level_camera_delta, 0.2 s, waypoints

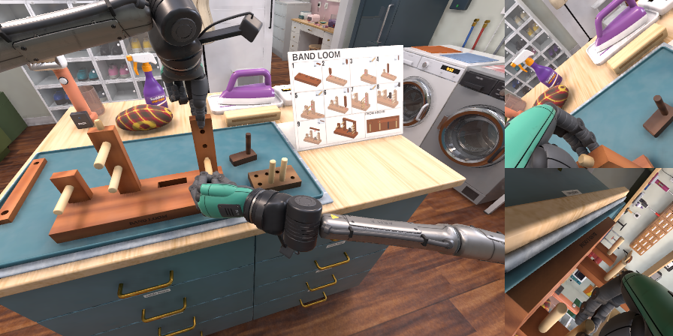R -84 319 342, -34 8 94, -92 17 -35, 5, tips 15 36 124, 24 56 125, 5 56 125, -10 43 56, -22 42 51. L -106 218 419, 1 100 0, 27 0 -96, 14, tips 14 -31 124, 23 -60 125, 5 -60 125, -10 -43 56, -22 -42 51. Base. Head -4 33. Camera 417, 1 65 76, 100 -1 0

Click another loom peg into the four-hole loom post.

R500500507500499500495t502519493i498489496m500490495r500499500l501500501 L500502499500500500486t503478493i498513495m500510496r500500500l501501501 B500500500
